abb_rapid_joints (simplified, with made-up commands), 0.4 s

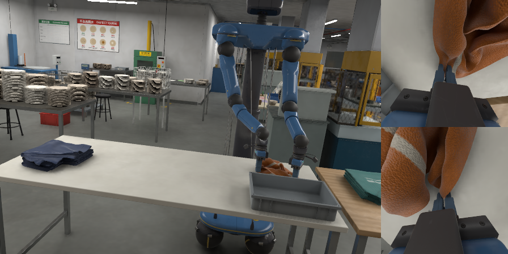R joints -38 21 50 -3 -68 -55, 452 64 17, 7 0 -100, 99 7 7, 8. L joints 7 18 55 0 -72 -120, 514 269 16, 0 0 -100, -92 39 0, 8. Torso joints 839. Base. Camera 2188 -149 687, -96 -12 -25, -14 99 8
T_ROB_R: MoveAbsJ [-38.1,20.8,50.2,-2.6,-67.5,-55.0], v10, fine, tool0;
T_ROB_R: g_MoveTo 8.3;
T_ROB_L: MoveAbsJ [6.9,17.6,54.9,-0.2,-72.4,-119.7], v10, fine, tool0;
T_ROB_L: g_MoveTo 7.8;
Set_torso [839.5];
Set_base [0.0,0.0,0.0];

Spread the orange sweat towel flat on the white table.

T_ROB_R: MoveAbsJ [-38.0,21.2,49.2,-2.6,-67.4,-55.0], v10, fine, tool0;
T_ROB_R: g_MoveTo 6.7;
T_ROB_L: MoveAbsJ [6.9,18.0,53.8,-0.2,-71.7,-119.6], v20, fine, tool0;
T_ROB_L: g_MoveTo 8.3;
Set_base [-0.1,-0.1,0.0];
